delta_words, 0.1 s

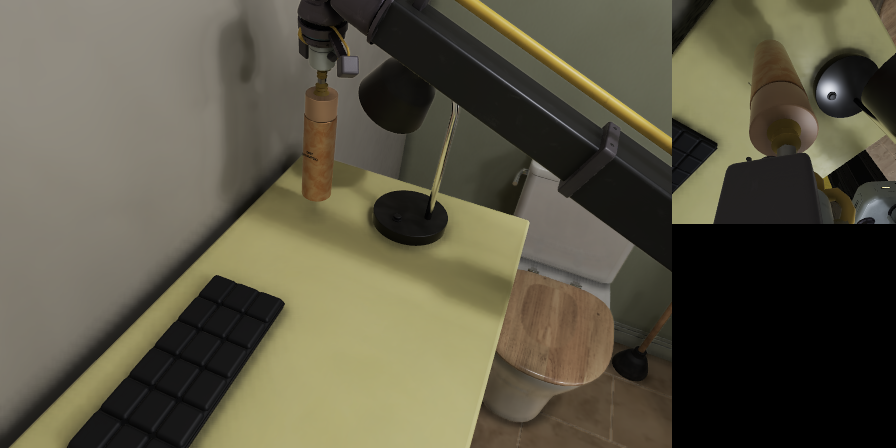R 4 362 756, 4 98 19, 80 -14 58, 0. Camera 1737, 5 63 77, 100 -7 0

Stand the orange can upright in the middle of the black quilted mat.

R left 2 near 4 tipaway 0
